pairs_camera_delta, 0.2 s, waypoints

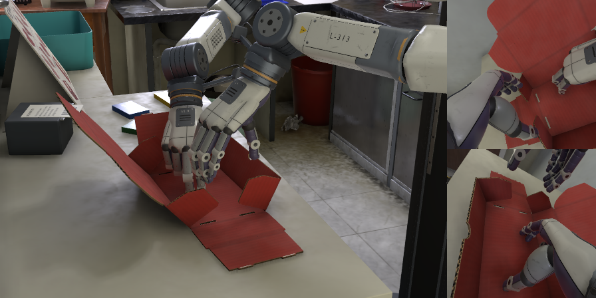R -44 60 1172, 9 93 36, -6 37 -93, 88, tips 16 -8 124, 24 98 126, 5 91 124, -10 40 65, -22 39 58. L 6 19 1031, 8 88 46, 87 -29 40, 82, tips 15 2 124, 21 -96 126, 4 -95 125, -13 -96 121, -28 -97 106. Base. Camera 1311, 0 -92 -39

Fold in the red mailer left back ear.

R: position x=+3 y=+10 z=+6 rotation rx=+1.4 ry=-0.1 rz=-1.1 grip=-1 thumb thumb_x=-1 thumb_y=+4 thumb_z=+1 index index_x=+0 index_y=+0 index_z=+0 middle middle_x=+1 middle_y=+7 middle_z=+2 ring ring_x=+0 ring_y=+0 ring_z=+0 little little_x=+0 little_y=+0 little_z=+0 | L: position x=-3 y=+4 z=-1 grip=-1 thumb thumb_x=+1 thumb_y=+0 thumb_z=+0 index index_x=+1 index_y=+0 index_z=+0 middle middle_x=+0 middle_y=+0 middle_z=+0 ring ring_x=+0 ring_y=+0 ring_z=+0 little little_x=+0 little_y=+0 little_z=+0 | base forward=+0 left=+0 turn_left=+0.0
